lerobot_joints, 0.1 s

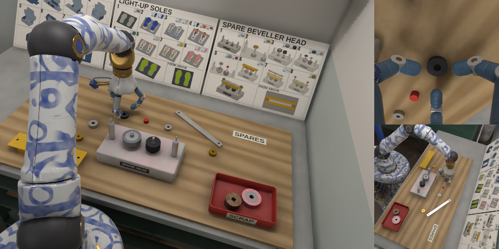R joints -24 39 -22 84 16 60 -3, 579 90 43, 0 0 -100, 100 4 0, 45, tips 0 -31 133, 27 15 133, -27 15 133. Torso joints 487. Base. Camera -146 -237 721, 73 10 -67, 25 -96 13
{"j1.pos": -24.3, "j2.pos": 39.2, "j3.pos": -21.8, "j4.pos": 84.2, "j5.pos": 15.7, "j6.pos": 60.0, "j7.pos": -3.3, "grip.pos": 32, "thumb_x.pos": 0.0, "thumb_y.pos": -30.9, "thumb_z.pos": 132.9, "index_x.pos": 26.6, "index_y.pos": 15.2, "index_z.pos": 132.5, "middle_x.pos": -26.6, "middle_y.pos": 15.1, "middle_z.pos": 132.8, "t1.pos": 487.1, "forward.pos": 0.0, "left.pos": 0.0, "turn_left.pos": 0.0}

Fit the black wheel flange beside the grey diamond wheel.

{"j1.pos": -24.3, "j2.pos": 39.2, "j3.pos": -21.7, "j4.pos": 84.5, "j5.pos": 15.8, "j6.pos": 59.4, "j7.pos": -3.3, "grip.pos": 33, "thumb_x.pos": 0.0, "thumb_y.pos": -30.7, "thumb_z.pos": 132.9, "index_x.pos": 26.8, "index_y.pos": 15.6, "index_z.pos": 132.4, "middle_x.pos": -27.3, "middle_y.pos": 15.4, "middle_z.pos": 132.7, "t1.pos": 487.1, "forward.pos": 0.0, "left.pos": 0.0, "turn_left.pos": 0.0}
